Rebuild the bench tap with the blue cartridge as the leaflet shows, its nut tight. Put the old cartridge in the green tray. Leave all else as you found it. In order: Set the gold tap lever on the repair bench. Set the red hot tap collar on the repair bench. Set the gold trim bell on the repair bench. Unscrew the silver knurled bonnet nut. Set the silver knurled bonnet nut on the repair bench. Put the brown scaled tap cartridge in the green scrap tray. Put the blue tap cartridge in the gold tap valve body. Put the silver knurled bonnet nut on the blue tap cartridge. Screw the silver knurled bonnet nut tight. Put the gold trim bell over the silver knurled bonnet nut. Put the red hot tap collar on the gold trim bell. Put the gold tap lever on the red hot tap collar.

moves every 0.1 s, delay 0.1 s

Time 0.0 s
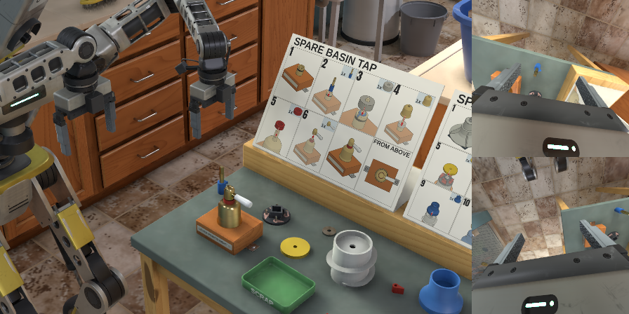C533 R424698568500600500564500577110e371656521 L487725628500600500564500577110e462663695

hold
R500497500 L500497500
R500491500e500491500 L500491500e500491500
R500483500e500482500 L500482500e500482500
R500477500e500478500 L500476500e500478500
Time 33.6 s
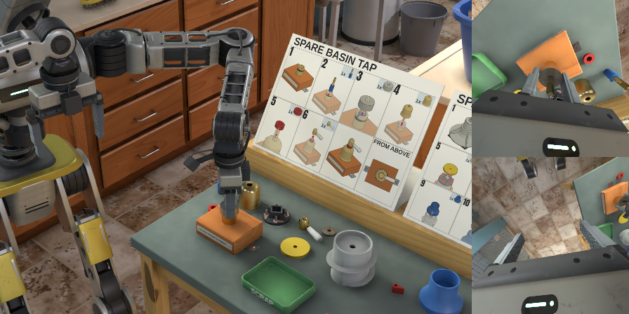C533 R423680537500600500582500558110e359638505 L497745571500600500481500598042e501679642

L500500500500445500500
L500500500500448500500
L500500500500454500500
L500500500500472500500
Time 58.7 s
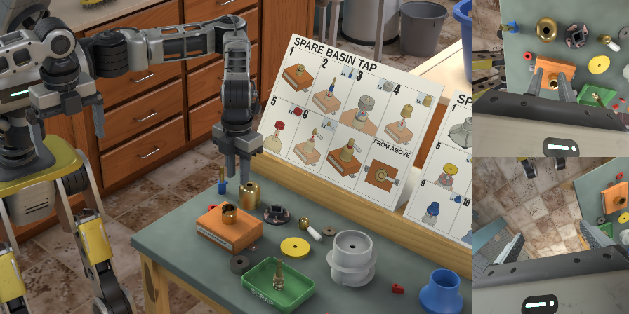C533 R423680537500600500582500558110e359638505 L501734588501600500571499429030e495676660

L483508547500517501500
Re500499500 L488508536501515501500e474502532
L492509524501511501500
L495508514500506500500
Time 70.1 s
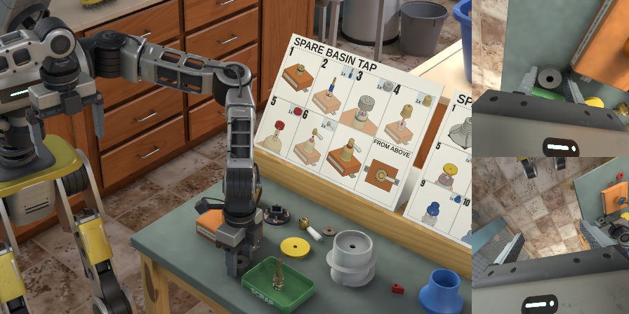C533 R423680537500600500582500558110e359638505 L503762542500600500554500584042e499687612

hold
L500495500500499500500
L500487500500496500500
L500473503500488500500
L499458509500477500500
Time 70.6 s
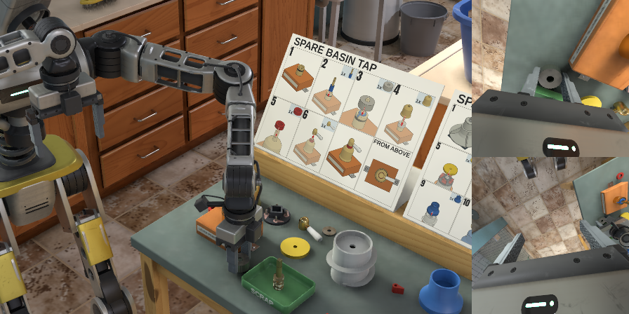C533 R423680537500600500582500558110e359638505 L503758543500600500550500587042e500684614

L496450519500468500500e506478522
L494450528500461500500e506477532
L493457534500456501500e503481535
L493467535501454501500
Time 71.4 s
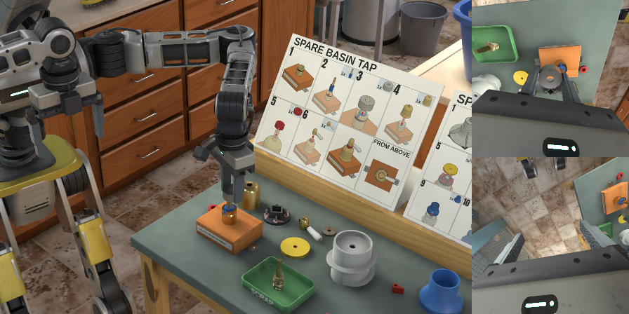C533 R423680537500600500582500558110e359638505 L498728564500600499443501582042e501674637

L498501513501470501500
L498503508500476501500
L499503505500484500500
L499504503500492500500
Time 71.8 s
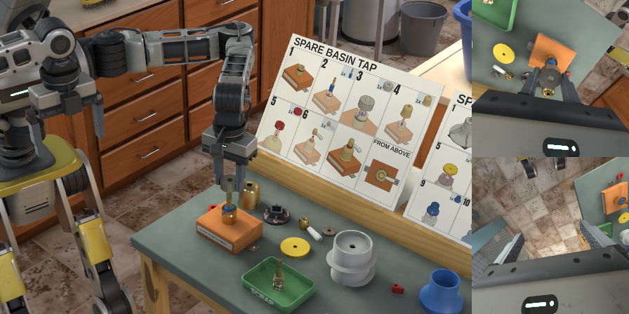C533 R423680537500600500582500558110e359638505 L497728571500600500410500545042e501674643

L500504501
hold
hold
L500500500
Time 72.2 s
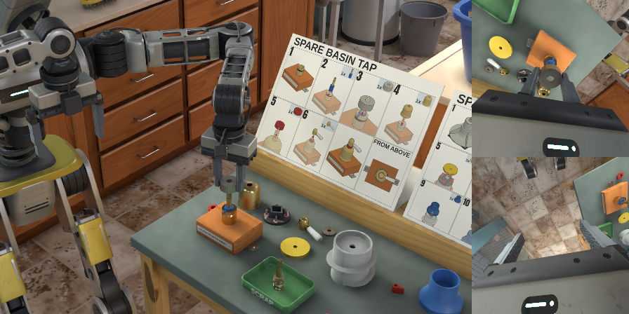C533 R423680537500600500582500558110e359638505 L497729571500600500409500541042e500675643

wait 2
L500506500
L500513500
L500516500500505499500
L500517500500511499500
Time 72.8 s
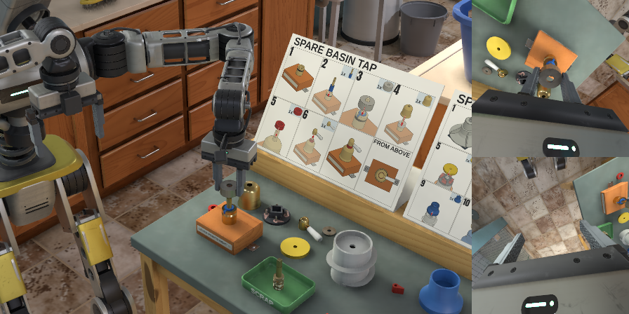C533 R423680537500600500582500558110e359638505 L497734571500600500410500544042e501676643

L499517500500516500500e501501498
L500517500500519500500
L500516500500522500500
L500516501500526500500
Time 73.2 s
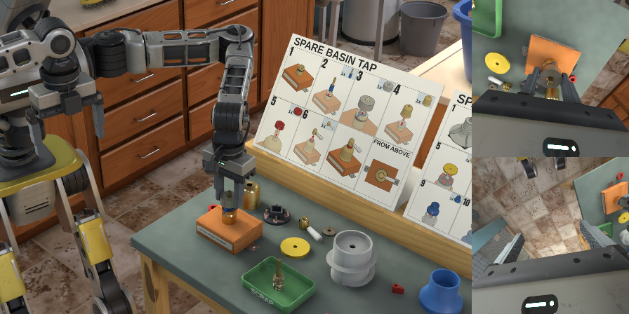C533 R423680537500600500582500558110e359638505 L497740571500600500423501564042e501677643

L500513500500537500500
L500506500500548500500
L500502500500553500500e500499499
L500502500500554500500
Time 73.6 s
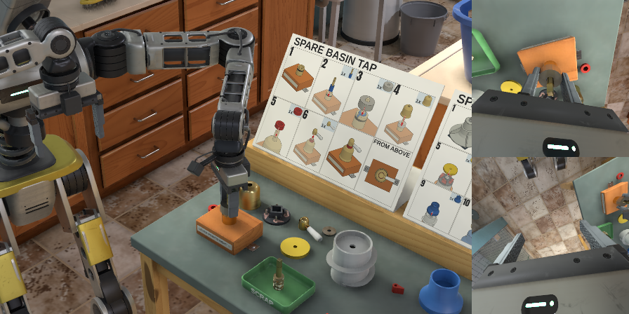C533 R423680537500600500582500558110e359638505 L497745571500600500484500599041e501678643

L500502500500554500500
L500501501500554500500
L501501501500555500500e501496499
L501501501501555500500
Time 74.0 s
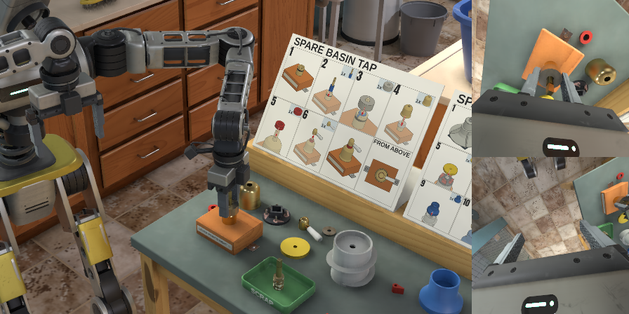C533 R423680537500600500582500558110e359638505 L497745571500600499562500578041e501677643

L501501500501554500500
L501501500500554500500
L501501500500554500500
L501501500500554499500
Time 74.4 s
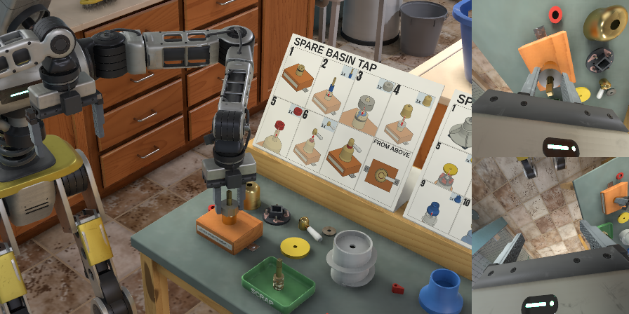C533 R423680537500600500582500558110e359638505 L497745571500600500600500508041e501678643

L501501500500554499500
L501501500500554499500e500498498
L501501500500554499500
L501501500500554499500
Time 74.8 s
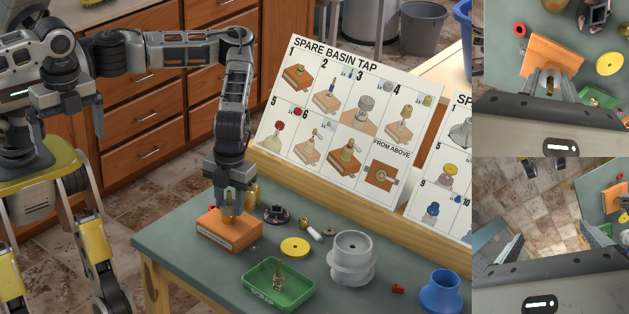C533 R423680537500600500582500558110e359638505 L497745571500600500574500432041e501677643

L500501500500555499500
L500501499500555499500e501497499
L500501499500554499500
L500501500500554499500
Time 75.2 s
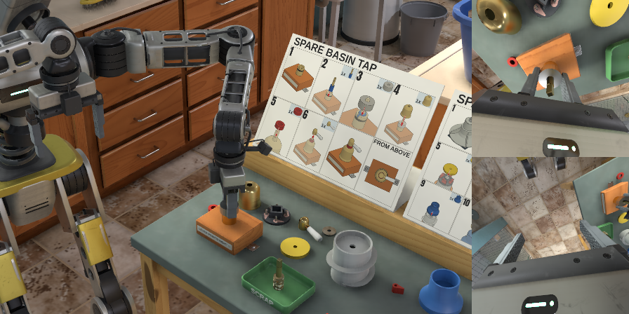C533 R423680537500600500582500558110e359638505 L497745571500600500500500400041e501677642

L500501500500554500500
L500501500500554500500
L500501500499555500500
L500501500500554500500e501496499
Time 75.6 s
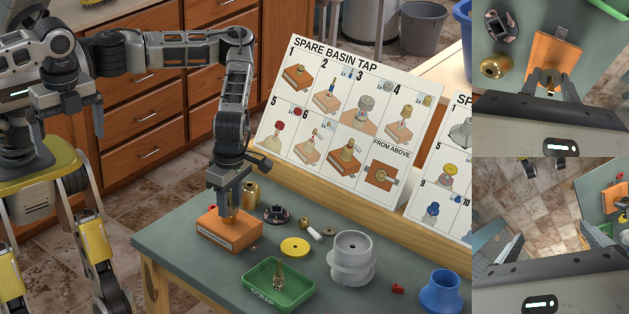C533 R423680537500600500582500558110e359638505 L497745571500600500426500432041e501678642

L500501500500547500500
L500501500500538500500
L500501500500522500500
L500501500500508500500
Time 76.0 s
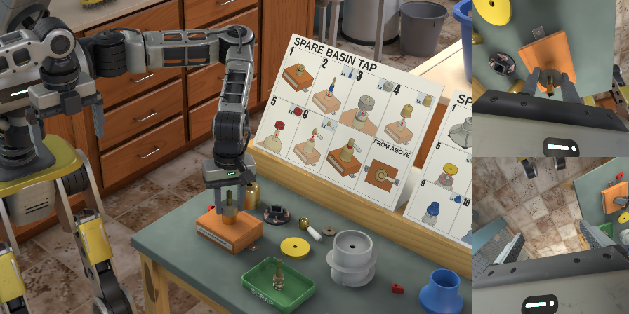C533 R423680537500600500582500558110e359638505 L497745571500600500402500481041e501677642

hold
hold
L500501500500499500512
hold
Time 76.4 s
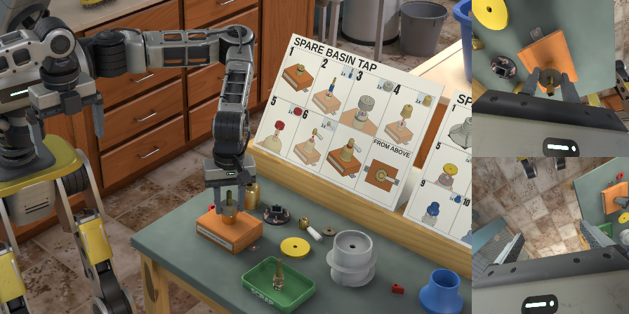C533 R423680537500600500582500558110e359638505 L497745571500600500402500483053e501677642

hold
hold
L500499500500497500500
L500500500500480500500
L500500500500461500500
